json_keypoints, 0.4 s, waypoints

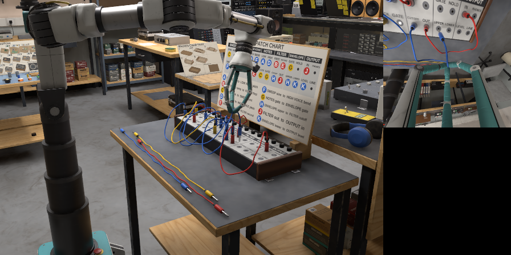R 581 -315 217, -33 -26 -91, -19 -92 33, 0, tips 0 -3 200, 6 5 201, -6 4 201. Base. Camera -19 -1448 607, 34 88 -34, 93 -37 -2
{"arm": {"points": [620.8, -284.0, 325.6, 582.9, -305.9, 213.4, 579.2, -324.4, 220.1], "thumb": [0.0, -2.6, 200.0], "index": [5.6, 4.6, 200.7], "middle": [-5.6, 3.7, 201.2]}, "base": [0.0, 0.0, 0.000]}

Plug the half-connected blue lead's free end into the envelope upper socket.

{"arm": {"points": [619.0, -284.3, 310.7, 582.3, -299.4, 196.1, 575.9, -331.6, 207.7], "thumb": [0.0, 12.0, 194.4], "index": [-12.4, -7.4, 192.1], "middle": [13.3, -8.0, 192.6]}}
